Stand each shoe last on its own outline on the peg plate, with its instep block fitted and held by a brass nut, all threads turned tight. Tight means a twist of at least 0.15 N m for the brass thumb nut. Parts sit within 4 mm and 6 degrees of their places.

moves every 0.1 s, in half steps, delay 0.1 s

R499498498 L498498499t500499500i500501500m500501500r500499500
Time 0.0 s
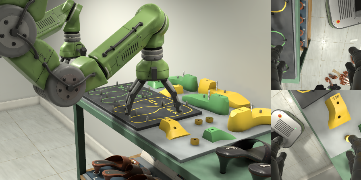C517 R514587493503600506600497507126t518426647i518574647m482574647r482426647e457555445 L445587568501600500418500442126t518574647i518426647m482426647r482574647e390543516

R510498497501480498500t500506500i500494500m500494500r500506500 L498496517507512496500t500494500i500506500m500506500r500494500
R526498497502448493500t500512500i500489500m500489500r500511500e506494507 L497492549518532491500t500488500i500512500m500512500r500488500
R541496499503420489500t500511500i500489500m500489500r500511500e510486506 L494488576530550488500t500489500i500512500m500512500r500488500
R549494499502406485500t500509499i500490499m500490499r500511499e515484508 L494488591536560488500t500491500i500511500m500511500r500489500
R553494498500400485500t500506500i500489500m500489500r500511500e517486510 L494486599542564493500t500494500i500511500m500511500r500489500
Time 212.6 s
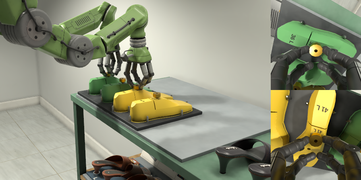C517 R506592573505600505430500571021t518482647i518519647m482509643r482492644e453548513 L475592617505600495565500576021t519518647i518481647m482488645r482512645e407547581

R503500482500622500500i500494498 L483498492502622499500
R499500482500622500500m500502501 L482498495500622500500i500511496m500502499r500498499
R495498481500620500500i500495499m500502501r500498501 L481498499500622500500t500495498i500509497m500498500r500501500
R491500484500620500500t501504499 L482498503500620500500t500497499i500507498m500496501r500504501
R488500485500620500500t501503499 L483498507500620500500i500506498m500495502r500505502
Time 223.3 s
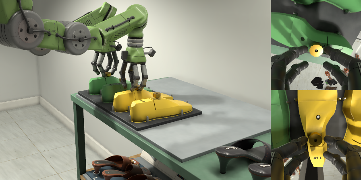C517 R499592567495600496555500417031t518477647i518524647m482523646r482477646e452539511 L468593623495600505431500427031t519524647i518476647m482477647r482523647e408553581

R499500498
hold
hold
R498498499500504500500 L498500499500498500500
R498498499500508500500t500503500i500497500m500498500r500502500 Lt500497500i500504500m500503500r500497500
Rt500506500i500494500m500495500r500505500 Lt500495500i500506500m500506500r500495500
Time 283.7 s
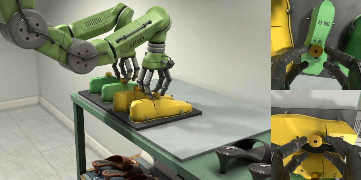C517 R517592546496600505425500434032t518476647i518524647m482523646r482477646e458550500 L492592597505600505427500568031t519523646i518476647m482477647r482523646e416545571

R489498484500378500500 L483500505500380500500
R495498483500378500500 L480500501500380500500
R499500482500378500500 L481498499500380500500
R502498483501382502500t500503500i500497500m500498500r500502500 L482498495500382500500t500498501i500504500m500503500r500498501
R503498487500398500500t500505500i500495500m500496500r500504500 L486498494500396500500t500496501i500506500m500505500r500496501
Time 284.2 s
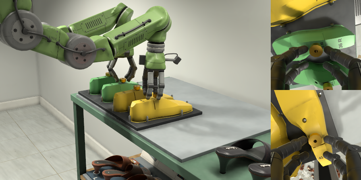C517 R516592542494600498527500404032t518476647i518524647m482523646r482477646e457546500 L487592597498600506407500464031t519523646i518476647m482477647r482523646e416546571

R503498489500420500500t500505500i500495500r500504500 L490498492500418500500t500495500m500505500r500496500
R502498493500448500500t500505500i500495500m500496500r500504500e499468498 L492498494500448500500t500495500i500504500m500504500r500494500e505502503
R501498496500474500500t500504499i500494498m500496499r500505499 L495498495500474500500t500490496i500513495m500512495r500487495
R498498499500490500500t500513495i500481492m500483493r500517493 Lt500482492i500526488m500523489r500476489
Rt500521490i500469484m500472486r500528486 Lt500480490i500529485m500525487r500476487
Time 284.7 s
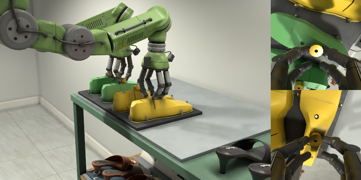C517 R517592540495600495573500431022t518481647i518519647m482517646r482483646e457540499 L485592596495600504439500421020t519518647i518482647m482488644r482513645e416547572

Rt500522489i500468483m500474486r500526486 L498498501500500500500t500484493i500525488m500513494r500488494
Rt500523490i500468484m500483492r500517492 Lt500486494i500521491m500507497r500493497
R498496501502506499500t500520492i500471487m500486494r500514494 L498496501500506500500i500520492m500506498r500494498
R495496504500532500500t500519492i500472487m500487494r500513494 L501496502500532500500
R493498506499562498500t500518493i500474489m500489495r500511495 L505498505500562500500t500486494
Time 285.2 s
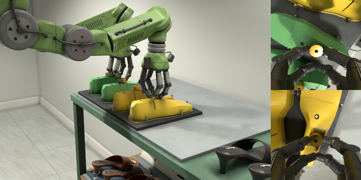C517 R517592540495600496570501428019t518483646i518517646m482505642r482494642e457540499 L485592596494600505435500424019t519518646i518483646m482494642r482506642e416547572

R492498510499592498500t500515494i500478491m500492497r500508497 L510498506500592500500t500487495i500519492
R494498514500612500500t500513495i500480493m500495498r500505498 L512498507499612498500m500505498r500495498
R496498516500618500500t500512496i500483494m500497499r500503499 L513498503499620498500
R500498515500620500500t500510497i500485495m500499500r500501500 L515498500500620500500t500488495i500518492m500504498r500496498
R504498515500622500500t501509497i500487495m500501500r500499500 L515498496500620500500i500518493
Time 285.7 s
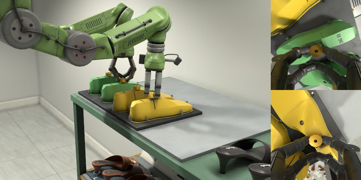C517 R516592544493600501485500401020t518482647i518518647m482506642r482494643e457544500 L489592598501600507400500507020t519518646i518483646m482494642r482507642e416546571

R506498513499622498500t501507498i500489497m500503501r500497501 L512498492500620500500i500517493
R509498510499622498500t501506498i500492497m500505501r500496501 L509498489500622500500i500518493r500495498
R513498509500620500500t500505498i500493498m500505502r500495502 L509498487500622500500t499487495i500519492m500505497r500494497
R514500505500620500500 L504498484499620498500
R515500500500622500500t500507498i500491497m500500501r500499500 L502496483499620498500t500486495i500520491m500506497r500493497
